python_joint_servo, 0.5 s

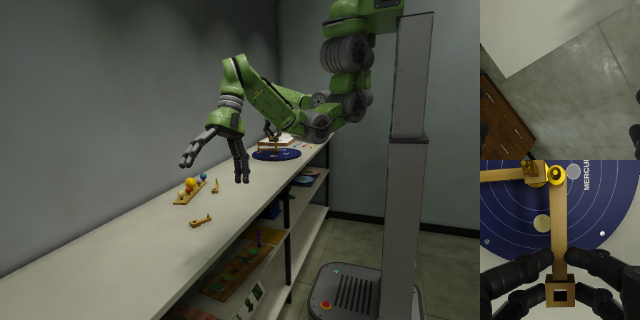R joints 15 -4 79 31 129 137 -64, 528 -314 134, -1 1 -100, -100 4 1, 6, tips 18 -11 144, 18 11 143, -18 18 145, -18 -18 145. L joints 60 -5 67 69 121 130 124, 293 675 246, 4 49 -87, -54 -72 -43, 126, tips 18 74 147, 18 -74 147, -18 -74 147, -18 74 147. Torso joints 701. Base. Camera -65 1216 437, 46 -85 -25, -89 -46 -7
right.servo_j([0.262, -0.064, 1.383, 0.547, 2.247, 2.393, -1.124])
right.gripper.move(0.006)
right.move_thumb(0.018, -0.011, 0.144)
right.move_index(0.018, 0.011, 0.143)
right.move_middle(-0.018, 0.018, 0.145)
right.move_ring(-0.018, -0.018, 0.145)
left.servo_j([1.054, -0.084, 1.170, 1.198, 2.111, 2.261, 2.162])
left.gripper.move(0.126)
left.move_thumb(0.018, 0.074, 0.147)
left.move_index(0.018, -0.074, 0.147)
left.move_middle(-0.018, -0.074, 0.147)
left.move_ring(-0.018, 0.074, 0.147)
torso.move(0.701)
base.move(0.000, 0.000, 0.000)

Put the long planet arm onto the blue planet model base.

right.servo_j([0.442, 0.262, 1.139, 0.406, 2.320, 2.273, -1.261])
right.gripper.move(0.000)
right.move_thumb(0.018, 0.013, 0.130)
right.move_index(0.018, -0.023, 0.121)
right.move_middle(-0.018, -0.024, 0.118)
right.move_ring(-0.018, 0.024, 0.118)
left.servo_j([1.055, -0.084, 1.171, 1.198, 2.111, 2.261, 2.162])
